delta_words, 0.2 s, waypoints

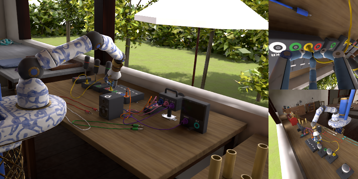R -136 534 1739, -23 87 44, -44 -50 75, 7, tips 0 -12 132, 10 4 133, -10 4 133. Base. Camera 1376, 1 31 95, 100 -5 0

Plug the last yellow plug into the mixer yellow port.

R right 0 tipaway 0 open 11t500497500i505504499m495504499 B500500501
